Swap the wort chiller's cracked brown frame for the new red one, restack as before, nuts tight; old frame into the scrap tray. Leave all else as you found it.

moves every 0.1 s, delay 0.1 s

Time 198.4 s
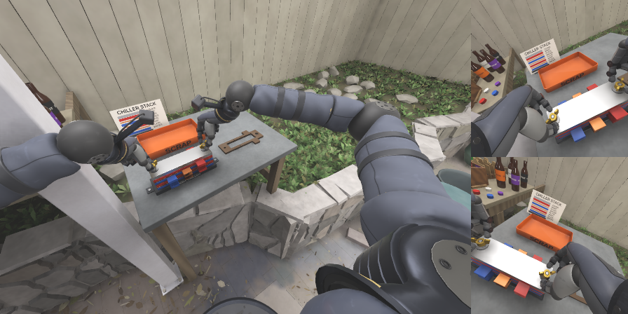C543 R474590366476596482442500581017t515524624i515570625m507543569r490541561l479539556e579553338 L439590341524596517558500418018t515477624i515431625m507456569r490459562l478460556e381555258

Ri500502500m500500502r500500502l501499502 Lm500500502r500501503l500500502
R500499499t500499501m499502504l500500502 L501500499m499500502r500500502
R501499495r500500502 L503500496m499501504r500500502e500496500
R503498492501501500500i500501500m500500502r500500502 L505499493500499500500l501501502
R508498496m500500501r500500502l500500501 L509499496m500500502
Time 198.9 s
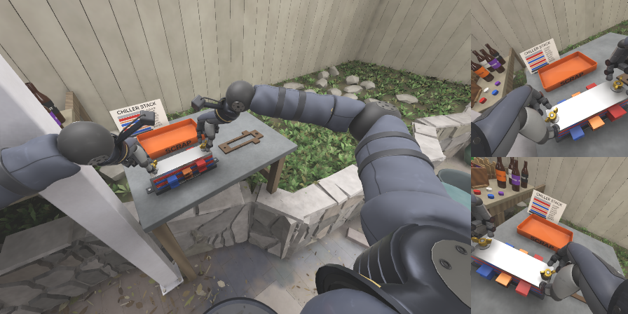C543 R475590364476596483442500582021t515522625i515572625m506543574r490541564l479539558e580553338 L440590339524596517558500419021t515478624i515428625m506457574r490460566l478460558e381554258

R513500501l500500501 L514500501
R516501501r500499501 L515501500
R515502496r500499501 L514502495
R512502490i500497500 L512501488
R508501486 L508501485i500504500
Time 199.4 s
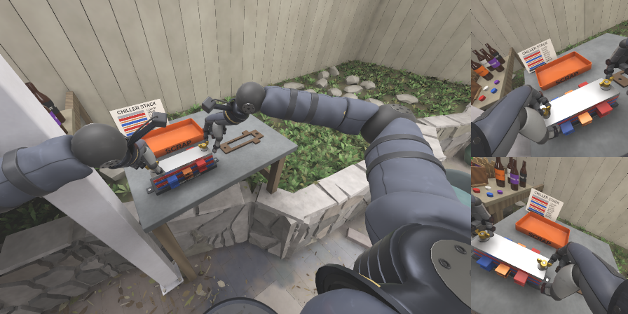C543 R482590362476596484442499582023t515522625i515576625m506543574r490540566l478539559e587553335 L447590337524596517559500419023t515478624i515424625m506456574r490460566l479461559e384554261

R502501484i500494500 L502501484
R496501484i500493500e499496500 L496501484i500507499
R490500486i500492500 L489501486
R485499489i501493500 L484501490500500500500i500506499
R483500495i501495499 L482501497
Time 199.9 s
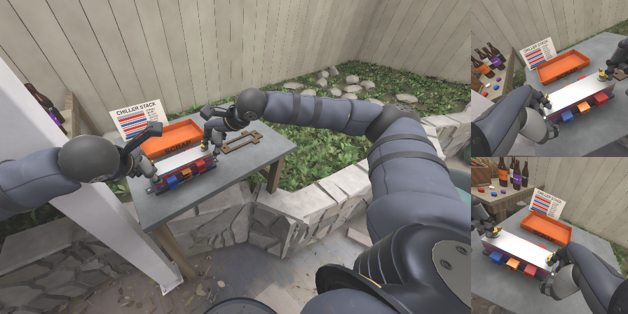C543 R479591356476596484443500582020t515522625i514570626m506543574r490540566l478539559e585552336 L444591331524596517558500418020t515479624i516430625m506456574r490460566l479461559e380555256

R483499502i501498499 L482501504
R485500509 L485501510i498498501
R489500514i500504500 L490501514i498496501e500496501
R496500516i500506501 L497500516i498494501e504495507
R502500516i500508501 L503500516i499494501e507498511
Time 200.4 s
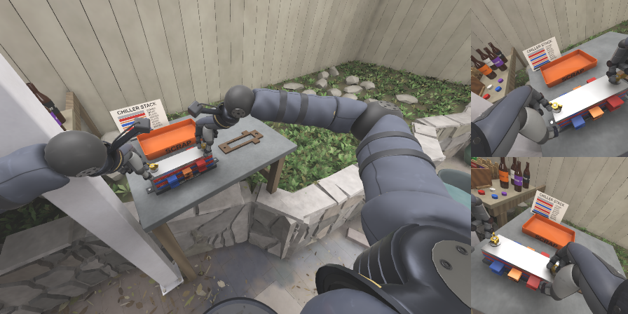C543 R474590360476596483442500582017t515522625i516565624m506543574r490540566l478539559e580552338 L439590336524596517558500419019t515478624i515432625m506456574r490460566l479461559e380553256

R508500515i499509502 L509500513i499494501
R514501511i499508501 L514500509i500494501
R518502505 L518500504
R518501499i499502500 L518501498
R514501493 L515501491
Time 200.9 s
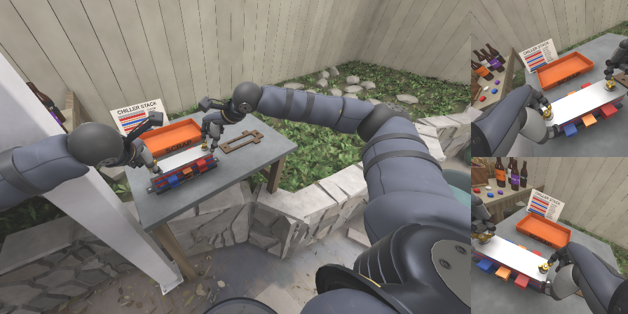C543 R481590364476596483442500582023t515522625i516578626m506543574r490540566l478539559e586553336 L445590339524596517558500419024t515478624i514423626m506456574r490460566l479461559e384553261

R510501487i499497500 L510501486i501503499
R504501484i499495499 L504501483i501505499
R497501484i499493499e500497500 L497501483i501507499
R491501486i500491499e494496503 L490501486i500508499
R486500488i501491499 L485501489i500508499
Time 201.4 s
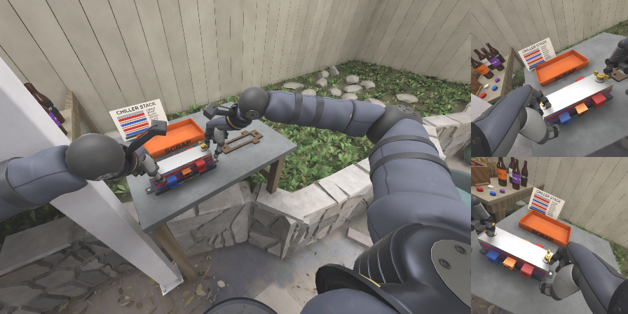C543 R481591357476596484443500582023t515522625i514576625m506543574r490540566l478539559e587553334 L446591332524596517558500418023t515479624i516425625m506456574r490460566l479461559e381554258

R483499493 L483501495
R482498500i501495500 L482500501
R484499507i501498500 L484501508i498499500
R487500512i501501501 L487501513
R493500515i500504501 L494501516i498495501
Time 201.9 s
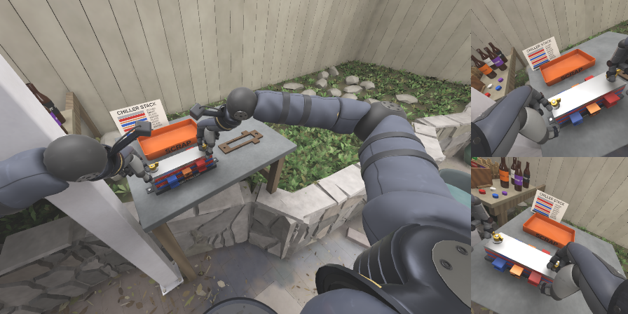C543 R474590358476596484443500582017t515522625i516565624m506543574r490540566l478539559e581552338 L439591334524596517558500418018t515478624i516434624m506456574r490460566l479461559e379555255

R500500517i499507501 L501500517i498494501
R507501516i499508501 L508500514i499493501
R512501513i499509501 L513500511i499494501e510496514
R517501507 L517500505
R518501501i499504500 L518500500i500498500
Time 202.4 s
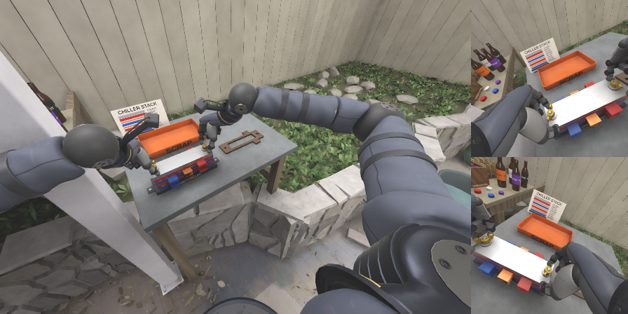C543 R478591364476596483442500582022t515522625i516574626m506543574r490540566l478539559e584553337 L443591339524596517558500419023t515478624i514425626m506456574r490460566l479461559e383554260

R516501495 L516501493
R512501489i499498500 L512502488i501503499
R506501485i499495500 L506502484i502505500
R500501484i499493499 L500501483i502507500
R493501485i500491499 L493501484i501508499
